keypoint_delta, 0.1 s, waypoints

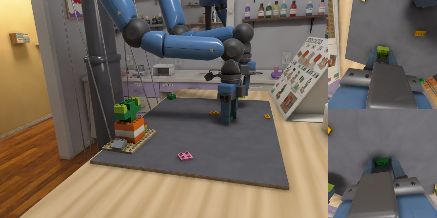R 210 293 823, 0 100 0, -60 0 -80, 50. L 289 246 974, 0 100 1, -100 0 3, 30. Base. Camera 321, -1 29 96, 100 5 0

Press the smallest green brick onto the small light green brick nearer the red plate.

R500500501478500468522499526 L499500500533500497472500499 B500500500
